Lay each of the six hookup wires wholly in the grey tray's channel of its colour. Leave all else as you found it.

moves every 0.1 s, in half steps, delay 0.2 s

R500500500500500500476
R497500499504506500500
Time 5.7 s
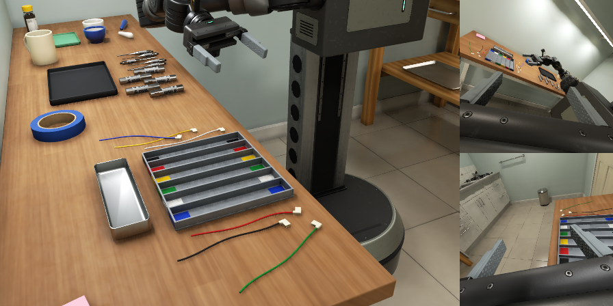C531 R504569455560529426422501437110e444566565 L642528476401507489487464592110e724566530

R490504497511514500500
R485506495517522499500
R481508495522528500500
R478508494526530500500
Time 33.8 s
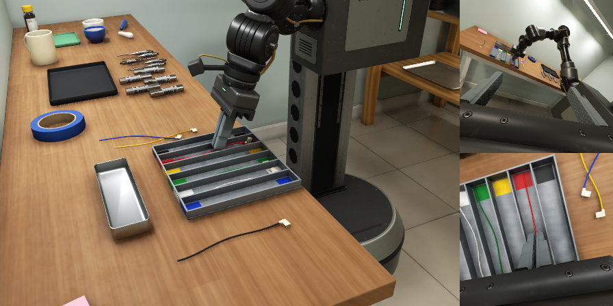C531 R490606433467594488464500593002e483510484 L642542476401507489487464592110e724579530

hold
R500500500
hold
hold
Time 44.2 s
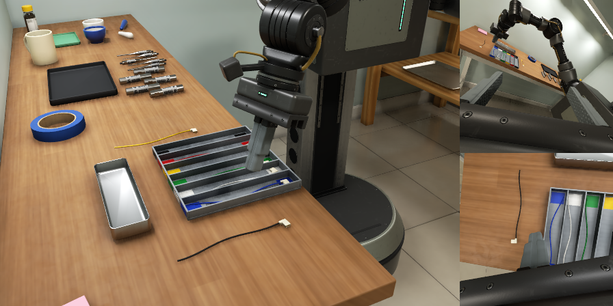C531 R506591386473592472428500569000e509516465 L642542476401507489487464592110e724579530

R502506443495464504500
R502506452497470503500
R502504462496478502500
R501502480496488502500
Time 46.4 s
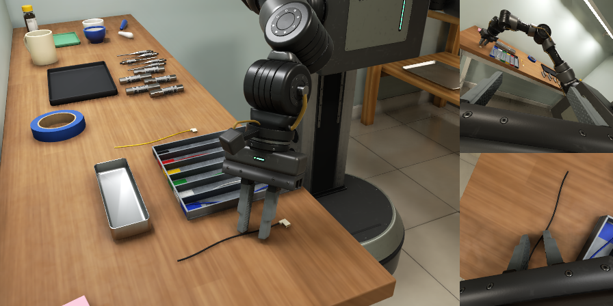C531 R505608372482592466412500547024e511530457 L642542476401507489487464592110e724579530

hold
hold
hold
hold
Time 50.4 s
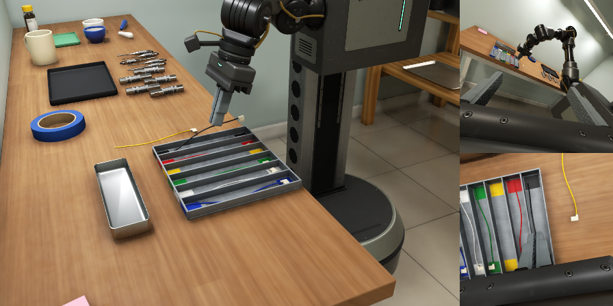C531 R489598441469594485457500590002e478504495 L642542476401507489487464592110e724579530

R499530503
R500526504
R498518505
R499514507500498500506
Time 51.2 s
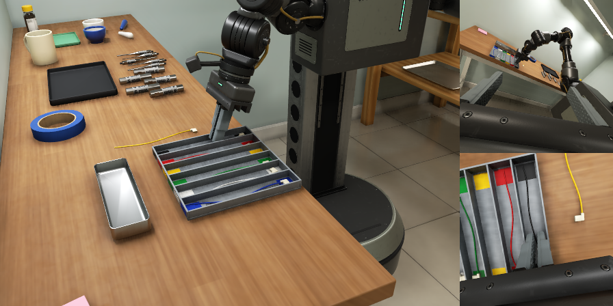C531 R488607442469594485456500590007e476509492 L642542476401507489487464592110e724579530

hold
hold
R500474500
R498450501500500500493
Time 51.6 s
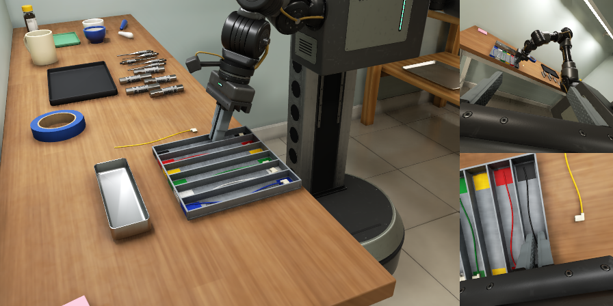C531 R488607442469594485456500590007e477509492 L642542476401507489487464592110e724579530

R489426505500498500500
R474422511500496500500
R449446519500494500500
R426480526500492500500e461498564
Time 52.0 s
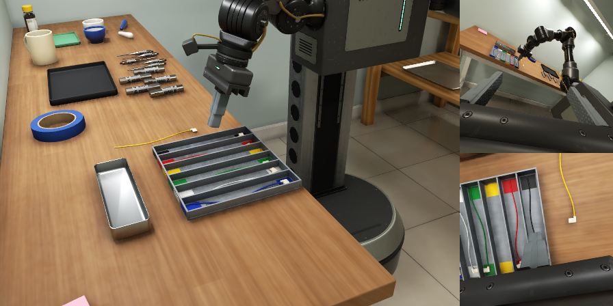C531 R486594443469594485455500589000e476503500 L642542476401506489488464592110e724579530

R412502532502488499500e460502566
R413508531500488500536e459510564
R429506527500490500500
R447506519
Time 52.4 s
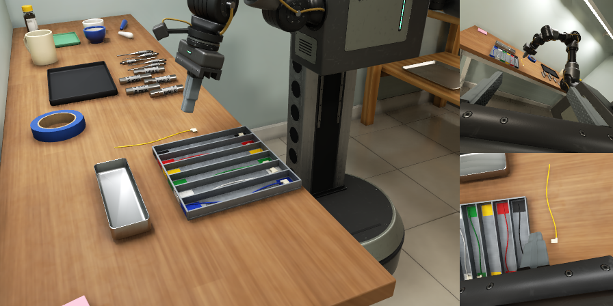C531 R470592449471594483449500586000e467504513 L642542476401507489488464592110e724579530

R470502510501498502500
hold
hold
hold
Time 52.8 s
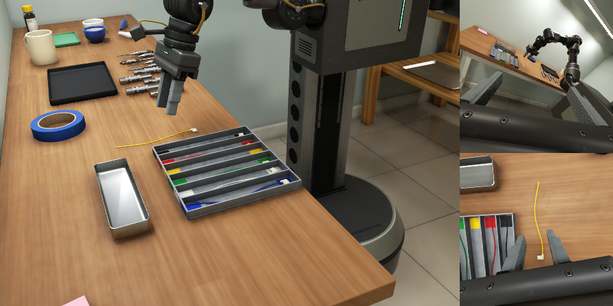C531 R463593452472594482447500585036e464506518 L642542476401507489487464592110e724579530

hold
hold
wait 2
R503520501500496500480
R501542502500494500500
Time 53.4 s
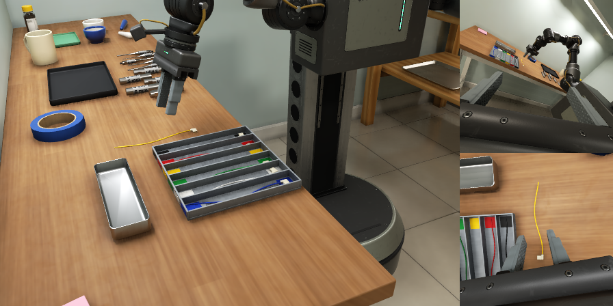C531 R463593452471594482447500585036e464506518 L642542476401507489487464592110e724579530

R501558502500494500500
R501558502500496500500
R503548501
R501534502
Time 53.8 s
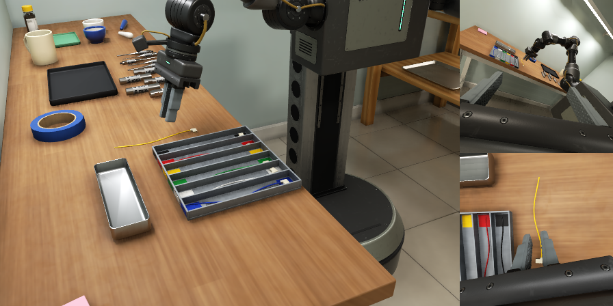C531 R463601452472594481444500583016e460511515 L642542476401507489487464592110e724579530

R500520500
R500514500
hold
hold
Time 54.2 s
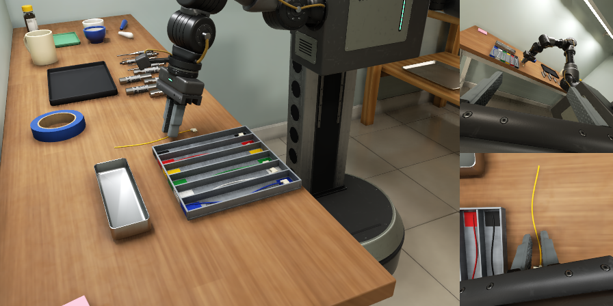C531 R463608452472594481443500582016e459515513 L642542476401507489487464592110e724579530

hold
R500502500500500500490
hold
hold
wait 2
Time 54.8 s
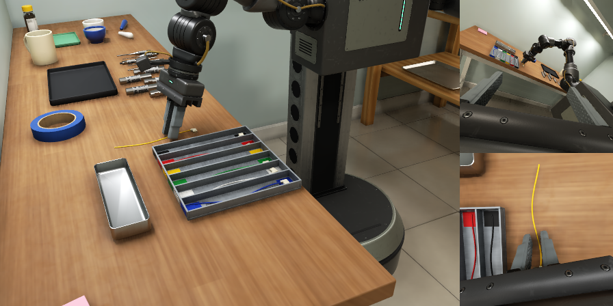C531 R464608452472594481443500582007e459515513 L642542476401507489487464592110e724579530

hold
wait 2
R498482501
R498460501
R502430499
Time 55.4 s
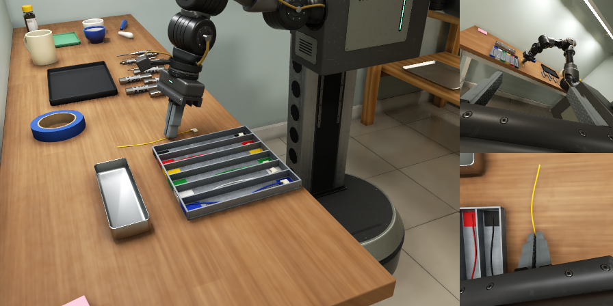C531 R463607452472594481443500582002e459514514 L642542476401507489487464592110e724579530

R507414497
R527420480500504500500
R547440461500508500500
R565470443500512500500
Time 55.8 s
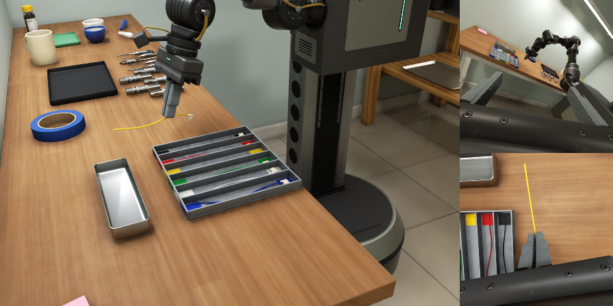C531 R465592451472594481444500583002e464506517 L642542476401507489488464593110e724579530

R575492435500514500500
R578502433500514500500
R577502434500514500500
R574502437500514500500
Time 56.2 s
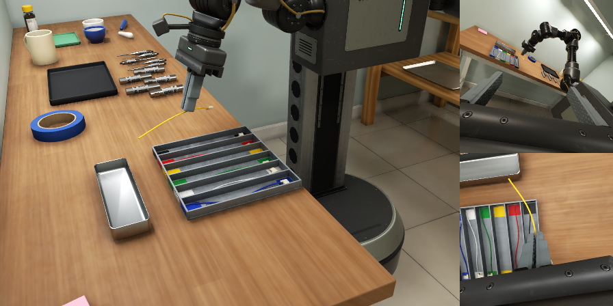C531 R479588438470594484452499588002e477500502 L642542476401507489487464592110e724579530

R572502442499512498500e560506430
R558502452499510498500e543512448
R538502467497508499500
R519500483
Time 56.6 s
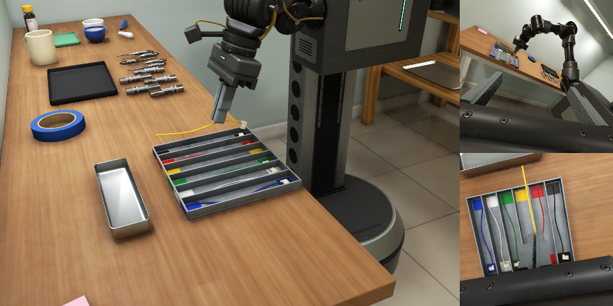C531 R494589427469594487460499592002e490501488 L642542476401507489487464592110e724579530

hold
hold
hold
hold
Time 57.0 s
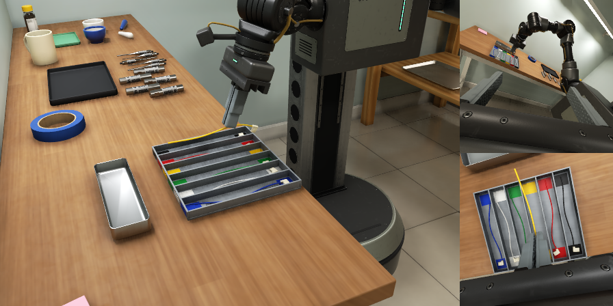C531 R496589425468594487462500592002e493501485 L642542476401507489487464592110e724579530

hold
R501516502500504500500
R499532503500506500500
R499542503502508499500
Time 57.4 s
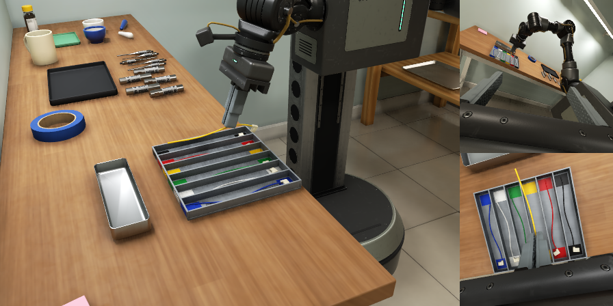C531 R496590425468594487462500593002e493501485 L642542476401507489487464592110e724579530

R498542501500508500500
R498542501500506500500
R501540502
R501536502
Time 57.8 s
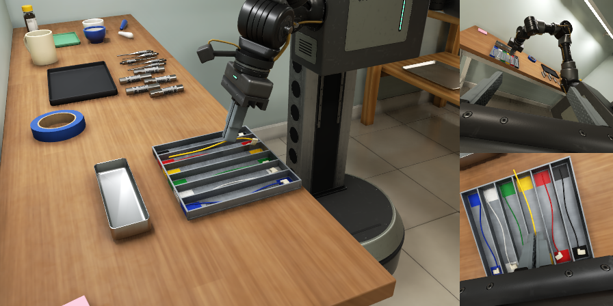C531 R496598425468594489467500594002e492505481 L642542476401507489487464592110e724579530

R501532502
R500526500
R500520500500500500506
hold
